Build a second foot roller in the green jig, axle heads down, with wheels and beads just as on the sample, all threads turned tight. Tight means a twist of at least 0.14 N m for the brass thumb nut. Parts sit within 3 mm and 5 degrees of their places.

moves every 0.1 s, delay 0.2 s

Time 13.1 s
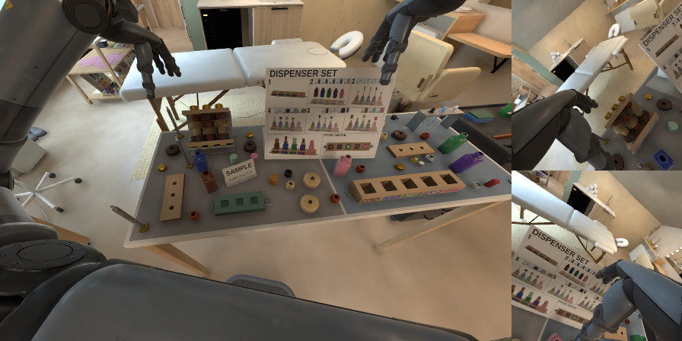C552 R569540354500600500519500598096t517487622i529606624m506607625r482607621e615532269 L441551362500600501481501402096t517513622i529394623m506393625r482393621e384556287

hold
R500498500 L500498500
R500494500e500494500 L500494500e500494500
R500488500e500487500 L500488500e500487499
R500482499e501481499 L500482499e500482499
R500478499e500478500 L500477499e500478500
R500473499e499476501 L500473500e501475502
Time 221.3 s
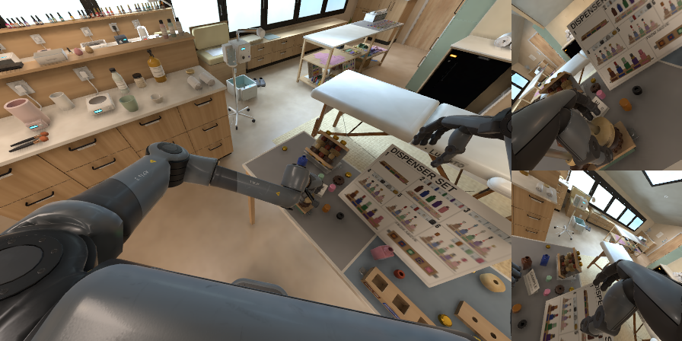C552 R620584329499600500511500599068t517505624i527589625m506589625r484589621e615591235 L554650337502600499420501440063t517493624i527414625m506414625r484414621e446579317

R543509491500504500500 L499462500
R550511490500504500500 L497457502e493475509
R553511489500504499500 L491459505500498501500e489474508
R553511489500505499500 L476469512500496501500e477479504
R552511490500505500500 L461479520499495500500e464484499
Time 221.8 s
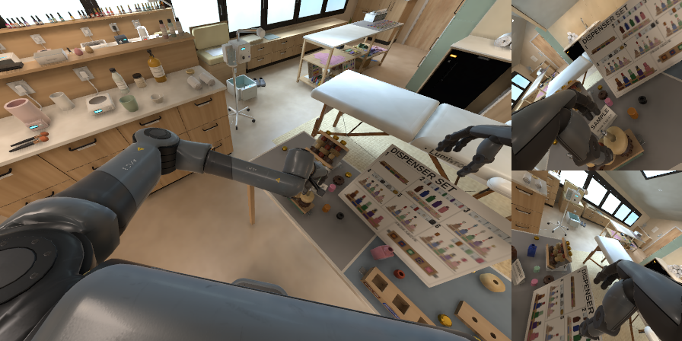C552 R642588324499600500517500599071t517503624i528590625m506591625r483591621e616590230 L552631338502600500421501439063t517493624i527414625m506413625r484414621e442569321

R550510490500505499500 L454484523499494500500e462485496
R550510490500505499500 L453484523500493500500e461484493
R551511489500504499500 L454484523500493500500e464484491
R551512488501504499500 L456484523499494501500e465483489
R548513485501505499500 L456484523500494501500e469483488
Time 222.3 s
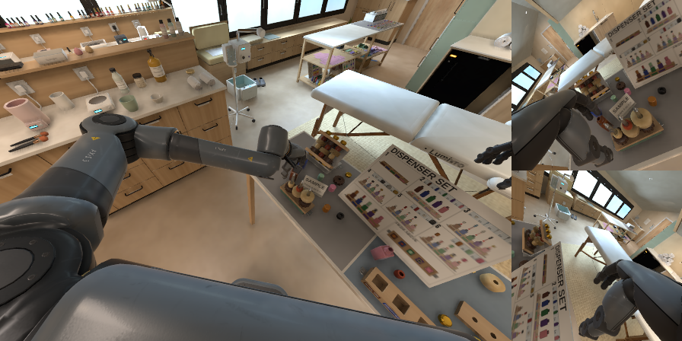C552 R670595317499600499526501597071t517503624i528590625m506591625r483591621e619586230 L529621350502600500429501430063t517493624i527414625m506413625r484414621e421560319

R544514482500506499500 L455484523500494501500e470482486
R538515479500506499500 L454484521500493500500e471482484
R533517475500505499500 L454484519500493500500e473482483
R529520471500505499500 L453484517500493501500e473480481
R526521468500506499500 L454483515499494501500
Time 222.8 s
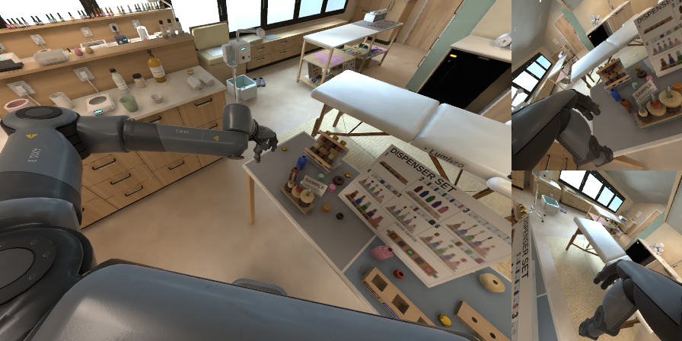C552 R695605305499600500536500593071t517503624i528590625m506591625r483591621e621582231 L502611363502600500439501421063t517493624i527414625m506413625r484414621e404551310

R522525464500506499500 L453483512499493501500
R517525461500506499500 L453481509500493500500
R512527458500506500500 L452483506500493500500
R509528456500506500500 L451482503500493500500
R508529456499506500500 L451482501500493501500
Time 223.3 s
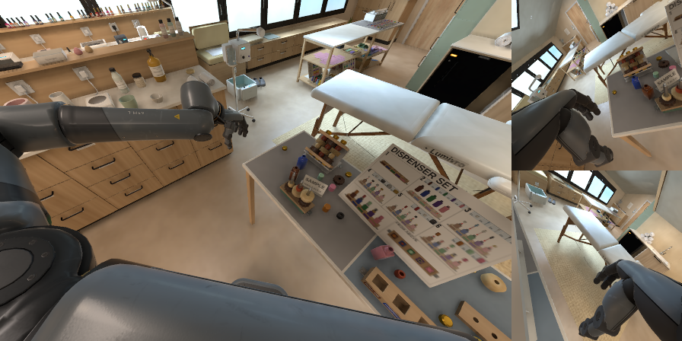C552 R704616286499600500545500589071t517503624i528590625m506591625r483591621e619585222 L478602369502600500448501414063t517493624i527414625m506413625r484414621e390540297

R508529458499506500500 L452482499500493501500
R508531464500506500500 L451482497499492501500
R506534470500504499500 L451481496499492500500
R504535478499503499500 L450482496500493500500
R502536486499502500500 L451482495500493501500
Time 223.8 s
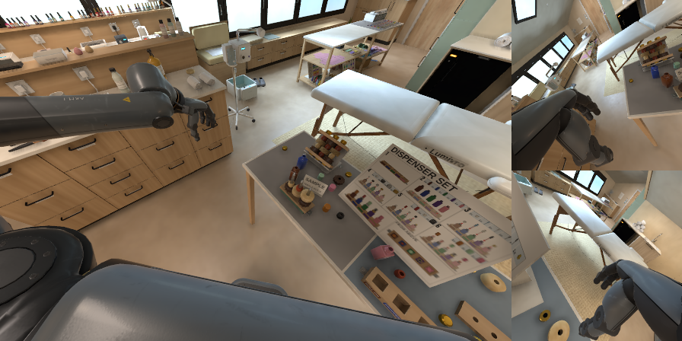C552 R708633265500600500554500584071t517503624i528590625m506591625r483591621e614591213 L451592368501600500461500408063t517493624i527414625m506413625r484414621e381530278

R501538493 L453482496499493501500
R501539498 L456484497499493500500
R500539500 L468488498500495500500
R499536501 L480492498500497501500
R500526500 L491497499
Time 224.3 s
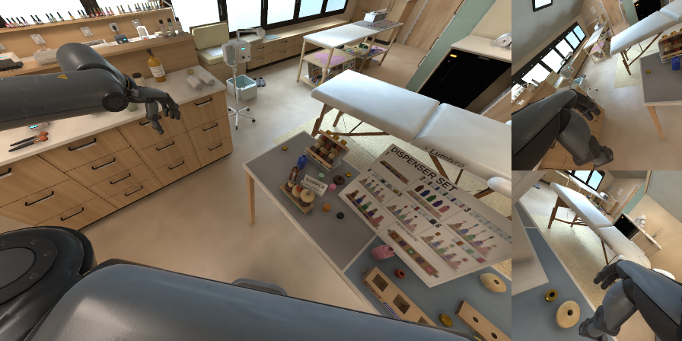C552 R708656260499600500555501583071t517503624i528590625m506591625r483591621e613594217 L426583366501600500473501404063t517493624i527414625m506413625r484414621e379523262

R500516500 L497499500
R500507500
hold
R500499500
L500500500
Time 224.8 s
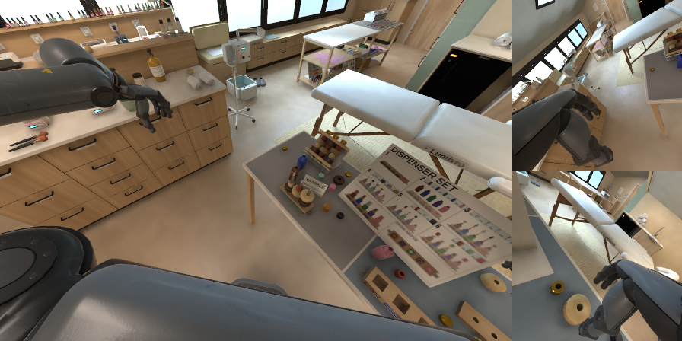C552 R708663260500600500555501583071t517503624i528590625m506591625r483591621e613594221 L424582366500600500474500404063t517493624i527414625m506413625r484414621e379523261

hold
hold
hold
R496505500
R492512500
R491519499
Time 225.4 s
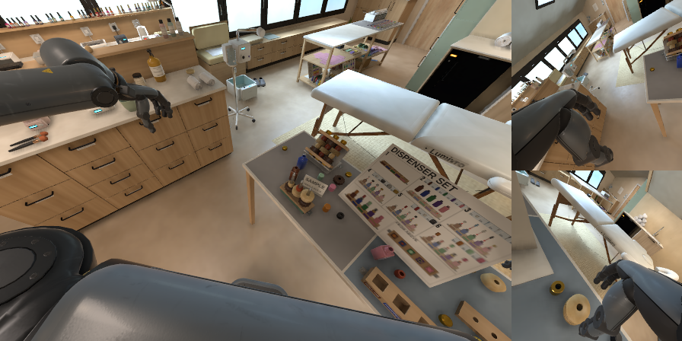C552 R707663260500600500555501583071t517503624i528590625m506591625r483591621e612595221 L425582366500600500474500404063t517493624i527414625m506413625r484414621e379523261

R493522500
R496518500
R499512500e501496508
hold
R500501500
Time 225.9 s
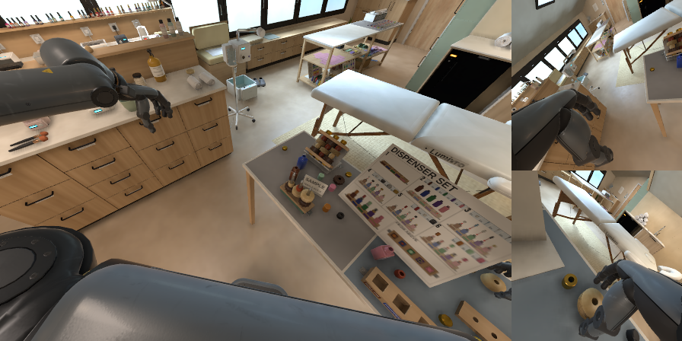C552 R704673260500600499555501583071t517503624i528590625m506591625r483591621e611597223 L424582366500600500474500404063t517493624i527414625m506413625r484414621e379523261

hold
Rt500505500i500495500m500494500r501494500
Rt500510500i499489500m500489500r501489500
Rt500511500i499489500m500488500r501488500
Rt500511500i499489500m500488500r501488500
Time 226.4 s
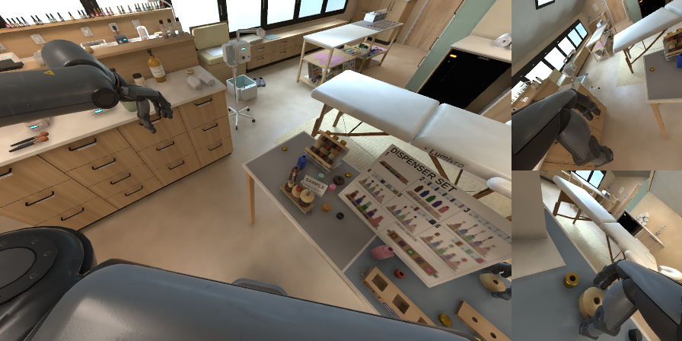C552 R704674260500600499555501583058t517509624i527583625m506583625r484583621e611596223 L425583366500600500474500404063t517493624i527414625m506413625r484414621e379523261

Rt500510500i500495500m500495500r500495500
Rt500497500i500495500m500500499r500495500
Rt500502499i500498499m500498499r500496500
Rt500507499i500495499m500496499
Rt501515498i500495499m500495499
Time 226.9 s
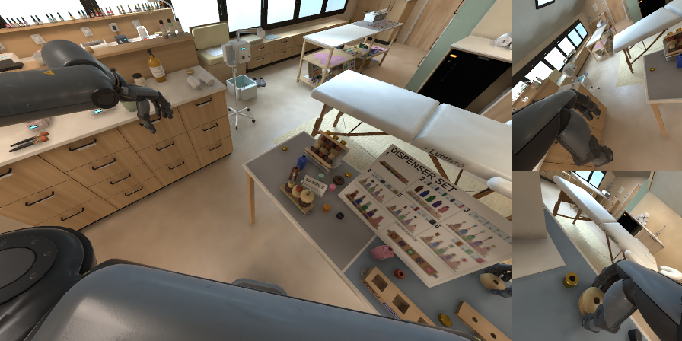C552 R704674260500600499555501583049t517512624i526576625m506578624r485573621e611596223 L425583366500600500474500404063t517493624i527414625m506413625r484414621e379523261

Rt501513499
Rt501514498i499493499m500494499r500498500
Ri499492499
Rr500498500
Rt501513499m500493499
hold
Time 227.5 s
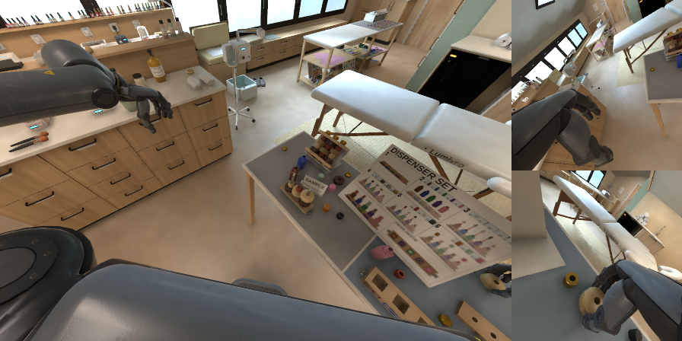C552 R704674260500600499555501583046t517514623i526576624m506577625r485570621e611596223 L425583366500600500474500404063t517493624i527414625m506413625r484414621e379523261

R500496500
R500490500
R500480500
R500469500
R500461499
R500456499
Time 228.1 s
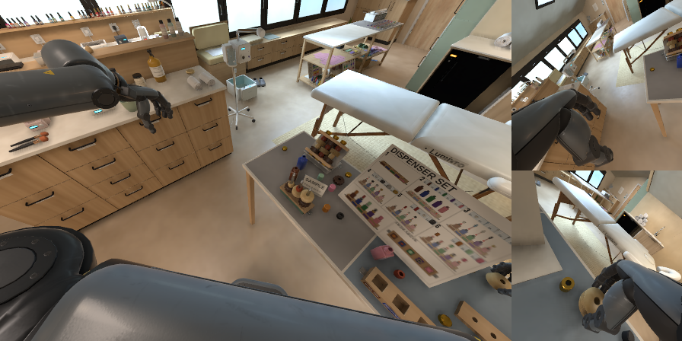C552 R705665260500600499555501583046t517513624i526576624m506577625r485570621e610597218 L425583366500600500474500404063t517493624i527414625m506413625r484414621e379523261

R500455500
R500455501
R500456500
R500455500
R500455500
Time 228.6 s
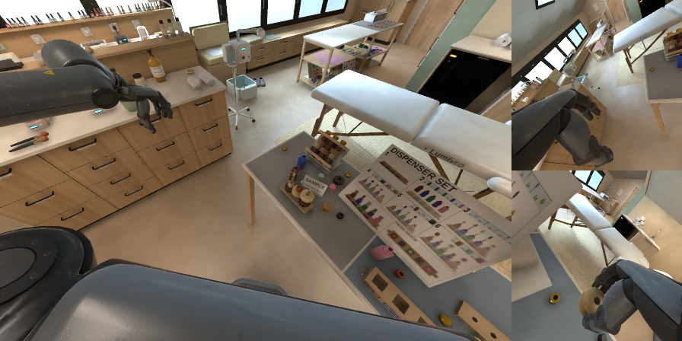C552 R705638260500600499556500583046t517513624i526576624m506577625r485570621e610595209 L425583366500600500474500404063t517493624i527414625m506413625r484414621e379523261

R500455500
R500455500
R500456500
R497458502
R492462505500497500500
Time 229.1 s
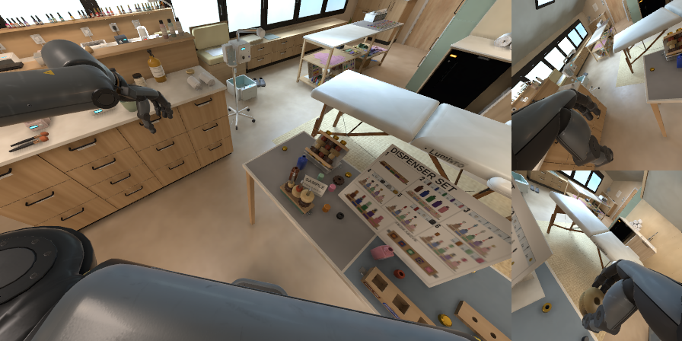C552 R705613261500600500556500583046t517513624i526576624m506577625r485570621e614588207 L425583366500600500474500404063t517493624i527414625m506413625r484414621e379523261

R486469509500494500500
R478476513500492501500
R469484517500489501500
R462491522500486500500
R456496526500484501500
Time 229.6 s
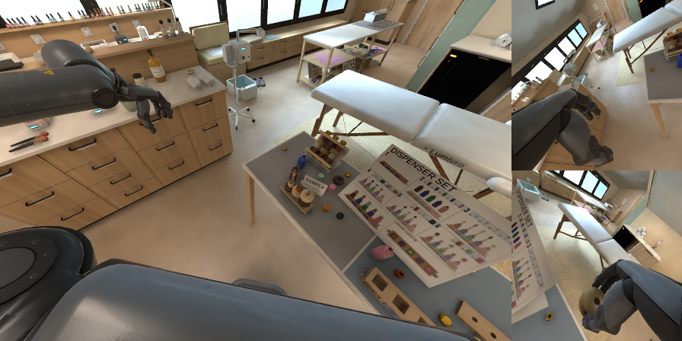C552 R695600267500600500545500589046t517513624i526576624m506577625r485570621e615586205 L425583366500600500474500404063t517493624i527414625m506413625r484414621e379523261

R453498527500483501500
R453500528501483501500
R452500528501482501500
R452500528500482501500
R452500528500482501500
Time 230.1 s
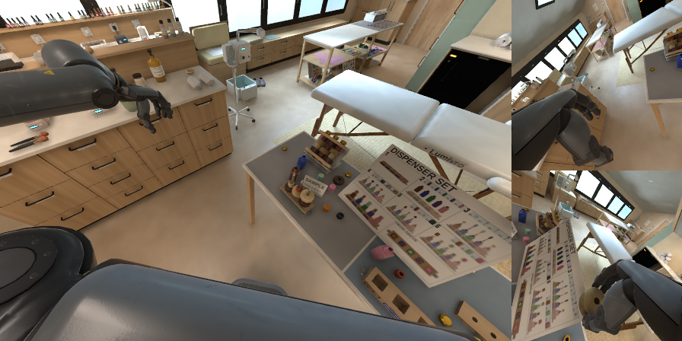C552 R670599282500600500515500599046t517513624i526576624m506577625r485570621e611591205 L425583366500600500474500404063t517493624i527414625m506413625r484414621e379523261

R452499529500482500500
R452499528500483500500
R452500528501483501500
R452501528501483501500
R453502527500483501500
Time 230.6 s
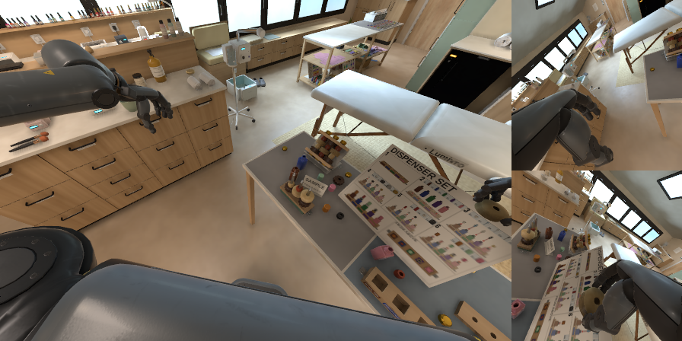C552 R641599299500600500478500598046t517513624i526576624m506577625r485570621e611594209 L425583366500600500474500404063t517493624i527414625m506413625r484414621e379523261

R453503527500482501500
R453505528500482501500
R453506528501483500500
R453508527501484500500
R454509526500483501500
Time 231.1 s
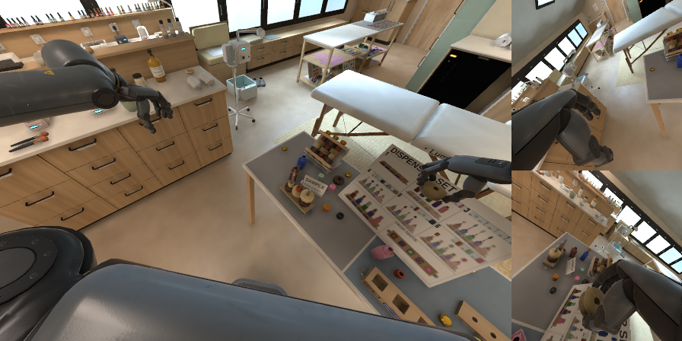C552 R618601313500600499450501587046t517513624i526576624m506577625r485570621e613594218 L425583366500600500474500404063t517493624i527414625m506413625r484414621e379523261

R454510527500483501500
R454512527501484500500
R454513527501484500500
R454513527501483501500
R454512527501483501500
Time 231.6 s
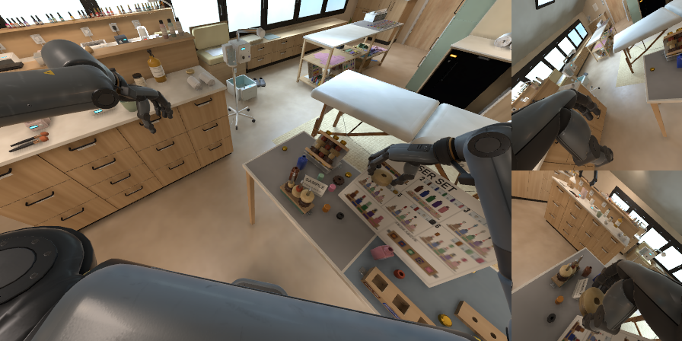C552 R590608330500600499424501564046t517513624i526576624m506577625r485570621e613594234 L425583366500600500474500404063t517493624i527414625m506413625r484414621e379523261

R453513527501483501500
R454513527501484500500t502514498i500493499
R454513527501484500500
R454513526500484500500
R454513526500483500500
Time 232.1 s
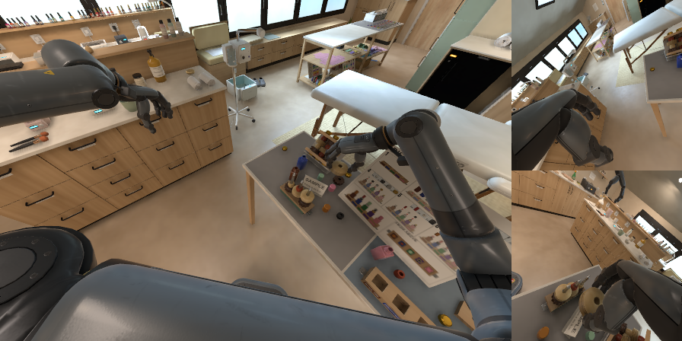C552 R568615344500600499408500540046t517514624i526576624m506577625r485570621e607594255 L425583366500600500474500404063t517493624i527414625m506413625r484414621e379523261

R454512527501483501500
R454512527501484501500
R463516521501487500500
R479520512501492500500
R492518504
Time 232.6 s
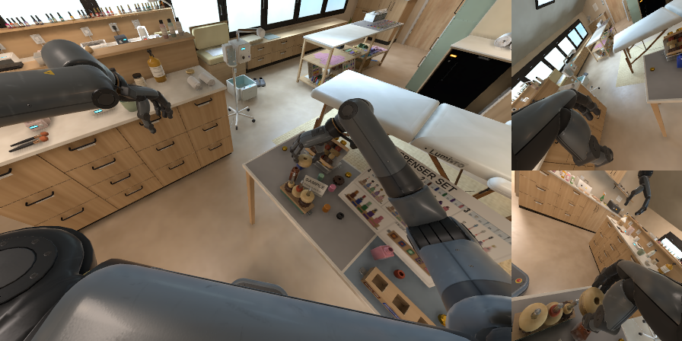C552 R543624358500600499400500509046t518514623i526576624m506577625r485570621e593592276 L425583366500600500474500404063t517493624i527414625m506413625r484414621e380523261

hold
hold
R501499500
hold
hold
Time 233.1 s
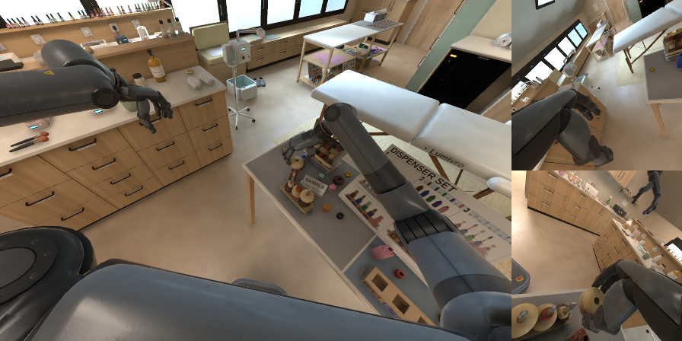C552 R542627359500600499400500508046t518514623i526576624m506577625r485570621e590593278 L424583366500600500474500404063t517493624i527414625m506413625r484414621e379523261

hold
hold
hold
R500504497
R499508494
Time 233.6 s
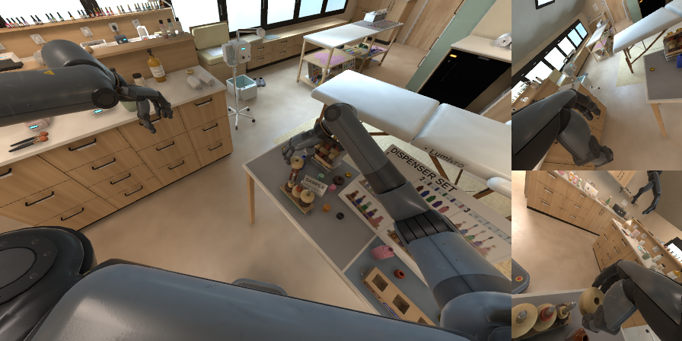C552 R542627359500600499400500508046t518514623i526576624m506577625r485570621e590593278 L425583366500600500474500404063t517493624i527414625m506413625r484414621e379523261

R498513490501500500500
R498516488
R499515491
R500512497
R500511500
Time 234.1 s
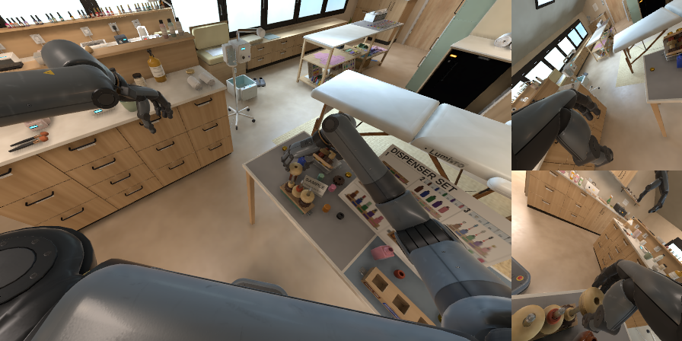C552 R541634355500600500400500508046t518514623i526576624m506577625r485570621e591596273 L425583366500600500474500404063t517493624i527414625m506413625r484414621e379523261

R500511500
R500514500t500514499m500493498
R500519500
R500526499
R500531499
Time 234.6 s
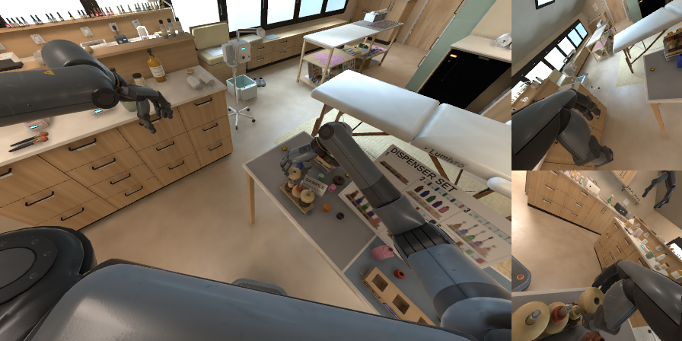C552 R541642355500600500400500508046t517513624i526576624m506577625r485570621e590598272 L425583366500600500474500404063t517493624i527414625m506413625r484414621e379523261

R500526500
R500517501
R500508500
hold
hold
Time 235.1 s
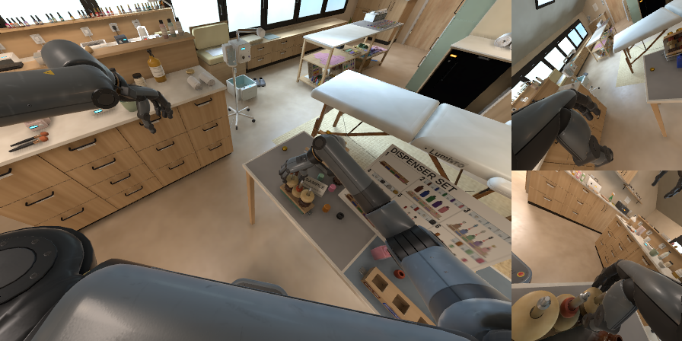C552 R541653354500600500400500508046t517513624i526576624m506576624r485570621e587601271 L425583366500600500474500404063t517493624i527414625m506413625r484414621e379523261

hold
Rt501511499i500495500m500495499
Rt500504500i500498500m500498500
Rt500499500i500501500m500501500r500501500
Rt500499500i500501500m500501500r500502500
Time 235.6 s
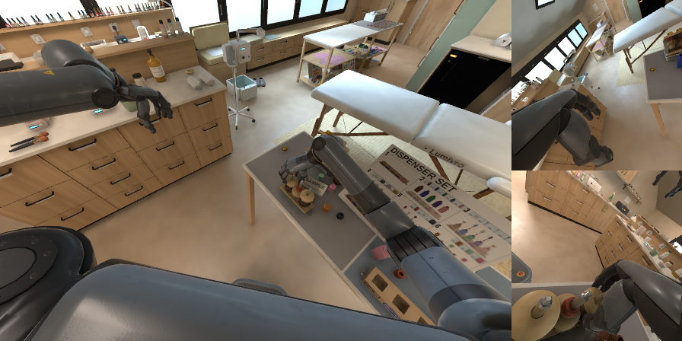C552 R541653354500600500400500508047t517513624i526576625m506577625r485570621e587601271 L425583366500600500474500404063t517493624i527414625m506413625r484414621e379523261

Rt500498500i500502500m500502500r500503500
Rt500498500i500502500m500502500r500503500
Rt500495500i501507500m500506500r499507500
Ri501508500m500507500r499513500
Rt500497500r499512500
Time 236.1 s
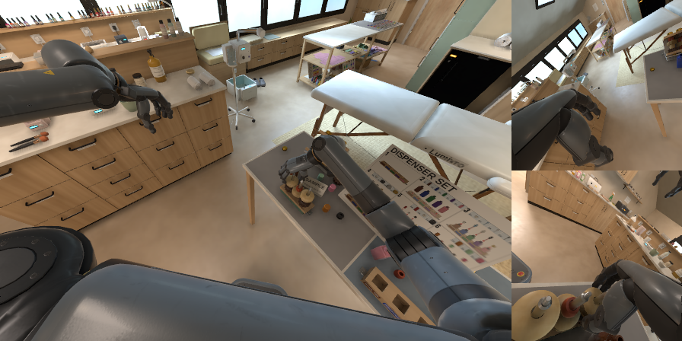C552 R541653354500600500400500508057t517508624i527581625m506582625r485576621e587601271 L425583366500600500474500404063t517493624i527414625m506413625r484414621e379523261

hold
R500499500t500501500
R500493500
R500485500
R500472500
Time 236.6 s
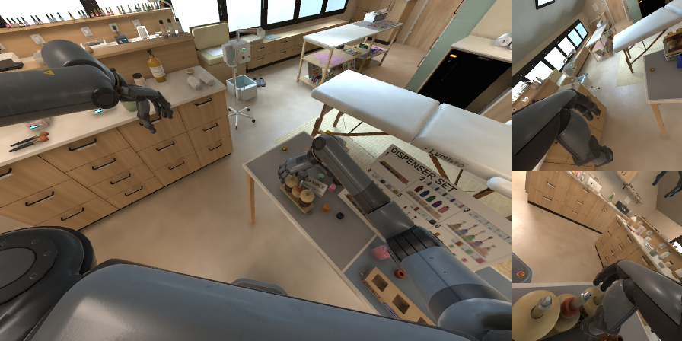C552 R541651354500600500400500508062t517507624i527586625m506586625r484586621e588600271 L425583366500600500474500404063t517493624i527414625m506413625r484414621e379523261

R501461500t500502500i500497500m500497500r500497500
R503456500500501500500t500504500i500495500m500495500r500495500
R506454499500504500500m500495500
R515456498499510500500t500504500i500495500m500495500r500495500
R523459497499515500500t500504500i500495500m500495500r500496500
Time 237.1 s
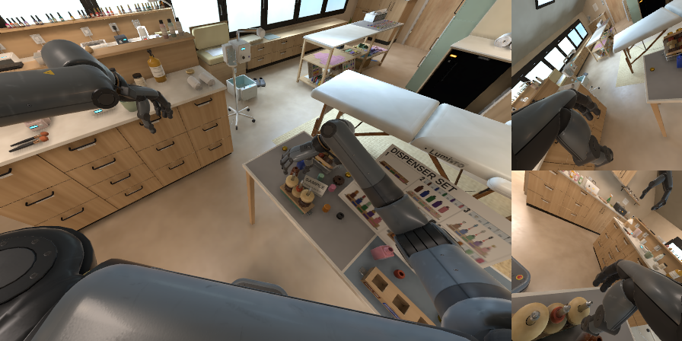C552 R543629354500600501401500513054t517511624i527581625m506581625r484581621e592596272 L425583366500600500474500404063t517493624i527414625m506413625r484414621e379523261

R527460496500518500500
R527460495500518500500t500504500m500498500r500498500e514496488
R527461496499518501500t500502500i500498500m500499500
R527462496499518501500t500507499i500496499m500498499
R526466496500518500500t500501500i500499500m500500499
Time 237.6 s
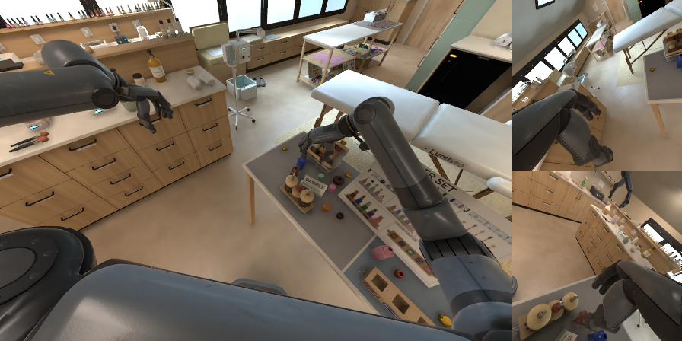C552 R557607352499600500411499545044t517516624i526576625m506577625r485577621e601594266 L425583366500600500474500404063t517493624i527414625m506413625r484414621e379523261

R526469497500518499500i500501500m500501500
R527474496499518500500t500498500
R527479496499518500500
R527483496500519500500
R527487496500519500500
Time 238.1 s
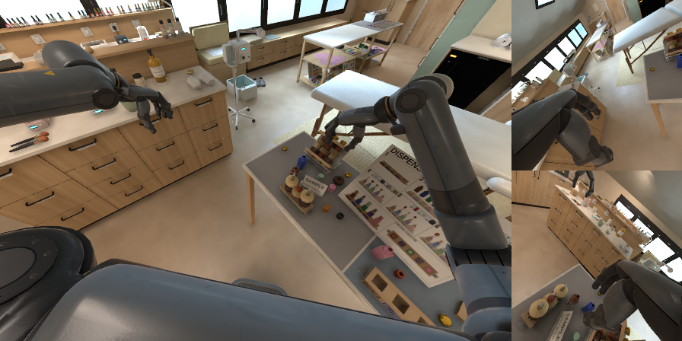C552 R571593350500600500429500571044t517517624i526576625m506577624r485577621e608590261 L425583366500600500474500404063t517493624i527414625m506413625r484414621e379523261

R527492496500518500500
R527496497500518500500
R527501496499518500500
R527505496499518499500
R527507496500518499500
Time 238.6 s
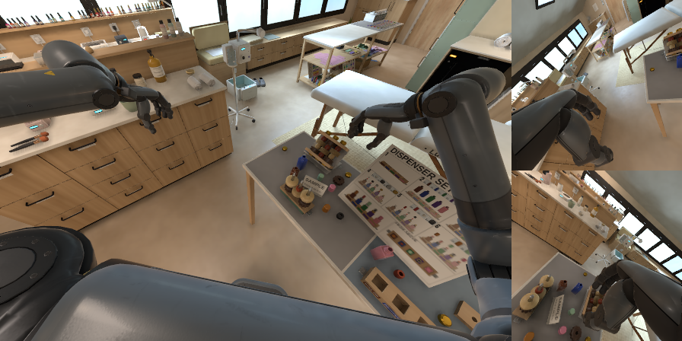C552 R587590347500600500462500593044t517516623i526577625m506577625r485577621e612589253 L425583366500600500474500404063t517493624i527414625m506413625r484414621e379523261

R527507496500518500500
R525507496500518500500
R523507497500516500500
R517505498500512500500
R511504498500507499500
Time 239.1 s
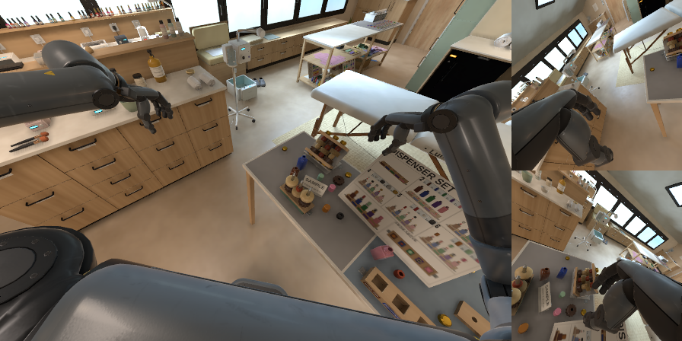C552 R600593345499600500491500600044t517516623i526577625m506577625r485577621e613591246 L425583366500600500474500404063t517493624i527414625m506413625r484414621e379523261

R505501499500503499500
hold
R500500500
hold
hold
B509500500
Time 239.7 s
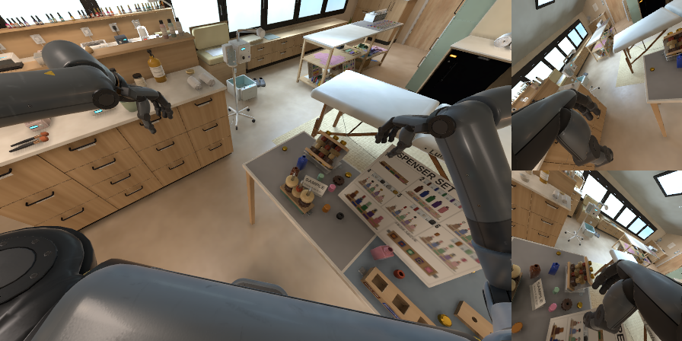C552 R603594345500600500498500600044t517516623i526577625m506577625r485577621e613592244 L425583366500600500474500404063t517493624i527414625m506413625r484414621e379523261

B523500500
B537500500
B547500500
B552500500
B550500500
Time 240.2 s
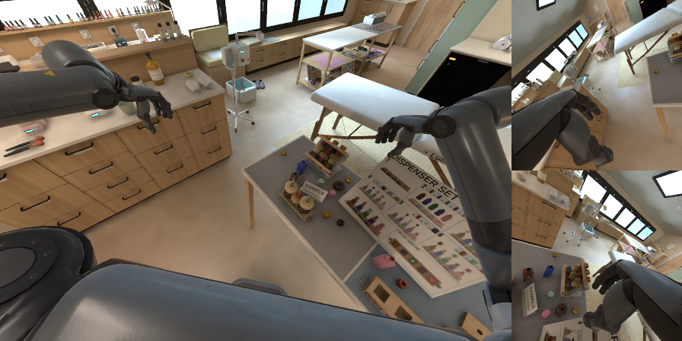C552 R603594345500600500498500600044t517516623i526577625m506577625r485577621e613592246 L425583366500600501474501404063t517493624i527414625m506413625r484414621e380523262

B544500500
B532500500
B517500500
B504500497
B499500488
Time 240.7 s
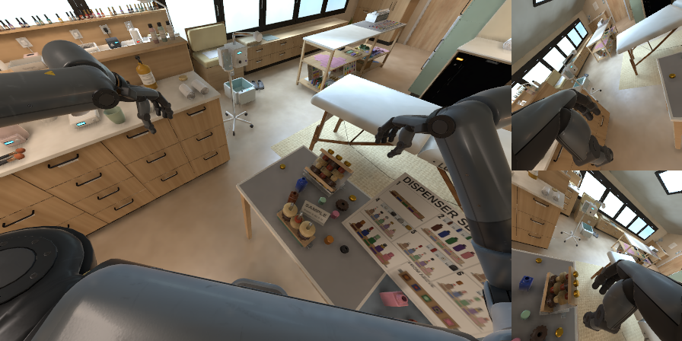C553 R603595344500600499498501600044t517516623i526577625m506577625r485577621e613591243 L424583365500600499474499404063t517493624i527414625m506413625r484414621e379523259

B499500476
R501500499 L502500500 B500500464
R503502502 B500500454
B500500446
R502501500 L502499500 B500500438
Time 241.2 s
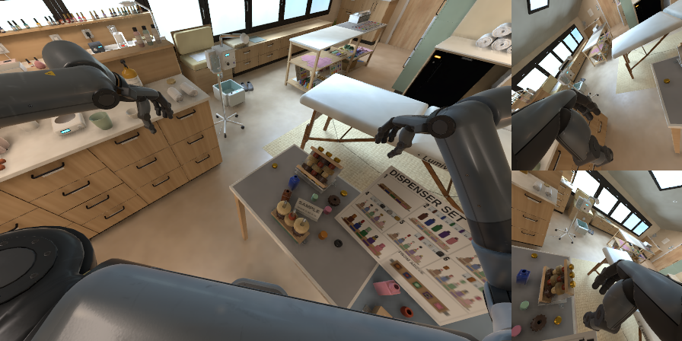C552 R603594345500600500498500600044t517516623i526577625m506577625r485577621e613592244 L425583366501600500474500404063t517493624i527414625m506413625r484414621e380523261

R501499497500501500500 L501498498 B500500432
B500500427
B500500424
B500500422
B500500422
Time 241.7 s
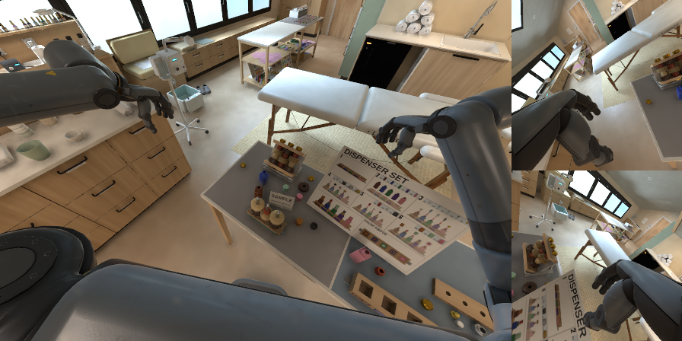C552 R603594344500600500499500600044t517516623i526577625m506577625r485577621e612592248 L425583366500600500474500404063t517493624i527414625m506413625r484414621e378523258

B500500424
B500500428
B500500432
B500500439
B500500448
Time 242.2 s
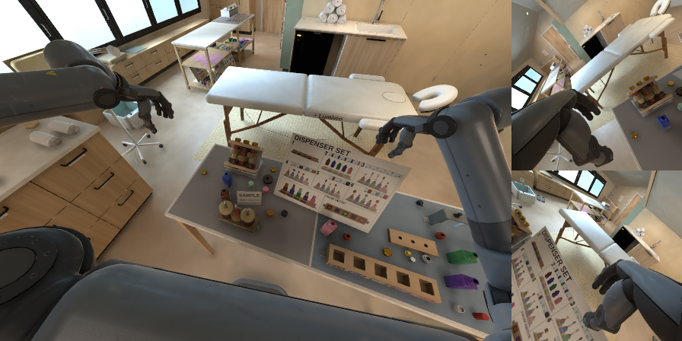C552 R603594344500600500499500600044t517516623i526577625m506577625r485577621e613592244 L425583366500600500474500404063t517493624i527414625m506413625r484414621e379523262

B500500457
B500500467
R498500500 L498500499 B500500477
B500500489
R498499501500499500500 L498500499
